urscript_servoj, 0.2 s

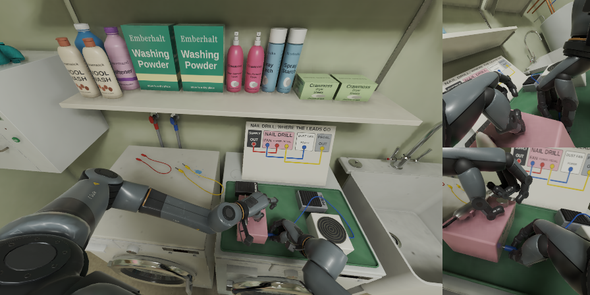R joints 3 50 -53 115 13 -36 71, 434 -87 23, -10 46 -88, 99 10 -5, 0, tips 21 41 124, 25 63 123, 6 44 75, -13 41 67. L joints 44 49 -91 104 -43 -33 120, 487 -42 97, 31 -40 -86, -76 45 -48, 16, tips 17 -24 105, 26 -68 109, 6 -44 75, -13 -40 66. Torso joints 792. Base. Camera 127 25 704, 71 23 -66, 31 -95 0
servoj([0.0577, 0.8733, -0.9203, 2.0105, 0.2263, -0.6284, 1.2385]) # right
rq_move(255) # right
set_thumb([0.021, 0.041, 0.124]) # right
set_index([0.025, 0.063, 0.123]) # right
set_middle([0.006, 0.044, 0.075]) # right
set_ring([-0.013, 0.041, 0.067]) # right
servoj([0.7705, 0.8527, -1.5886, 1.8067, -0.7546, -0.5723, 2.0929]) # left
rq_move(213) # left
set_thumb([0.017, -0.024, 0.105]) # left
set_index([0.026, -0.068, 0.109]) # left
set_middle([0.006, -0.044, 0.075]) # left
set_ring([-0.013, -0.040, 0.066]) # left
set_torso([0.792])
set_base([0.000, 0.000, 0.0000])

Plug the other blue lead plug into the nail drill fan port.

servoj([0.0937, 0.8797, -0.9440, 2.0046, 0.2686, -0.6156, 1.2103]) # right
rq_move(254) # right
set_thumb([0.025, 0.057, 0.117]) # right
set_index([0.024, 0.049, 0.118]) # right
set_middle([0.006, 0.044, 0.074]) # right
set_ring([-0.013, 0.040, 0.066]) # right
servoj([0.7234, 0.8309, -1.5613, 1.7601, -0.8483, -0.5569, 2.1506]) # left
rq_move(196) # left
set_thumb([0.018, -0.016, 0.106]) # left
set_ring([-0.013, -0.041, 0.066]) # left
set_torso([0.791])
set_base([0.000, 0.000, 0.0003])
